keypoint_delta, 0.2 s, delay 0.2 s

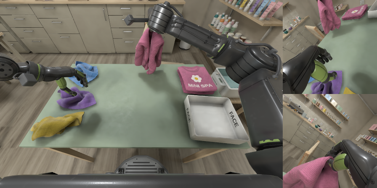R 48 221 583, 1 82 57, 1 -57 82, 0, tips 13 45 122, 21 56 125, 4 58 126, -13 51 122, -28 53 109. L -271 360 310, 18 98 0, -57 10 -82, 41, tips 15 -19 124, 21 -75 125, 4 -75 125, -12 -76 122, -28 -78 109. Base. Head 0 52. Camera 520, 0 79 62, 100 0 0

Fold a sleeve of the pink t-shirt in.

R500500500t506525486i498481492m501489495r500500500l500500500 L500500500497500496503500504t500500500i500500500m500500500r500500500l500500500 B500500500
